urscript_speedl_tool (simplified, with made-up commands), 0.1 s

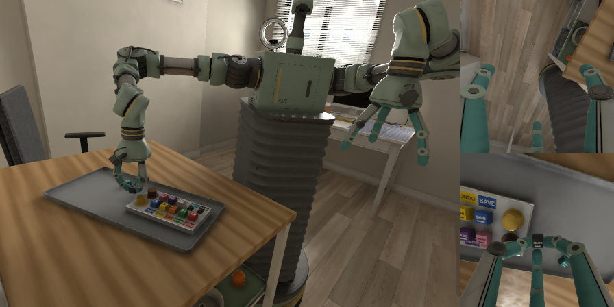R -248 370 636, 0 100 -1, -78 0 62, 16, tips 0 -17 146, 15 10 147, -11 6 144. L 346 144 508, 0 100 0, -99 0 -15, 142, tips 0 82 147, 71 -41 147, -71 -41 147. Base. Camera 419, 3 35 93, 100 -10 0

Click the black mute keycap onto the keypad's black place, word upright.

right: speedl(in_tool([-0.103, -0.226, -0.028, 0.00, 0.00, 0.21]), a=5)
right: rq_move(253)
right: set_thumb([0.000, 0.000, 0.000])
right: set_index([0.000, 0.000, 0.000])
right: set_middle([0.000, 0.000, 0.000])
left: speedl(in_tool([0.001, -0.004, 0.001, 0.00, 0.00, 0.00]), a=5)
left: rq_move(0)
left: set_thumb([0.000, 0.000, 0.000])
left: set_index([0.000, 0.000, 0.000])
left: set_middle([0.000, 0.000, 0.000])
set_base([0.000, 0.000, 0.00])
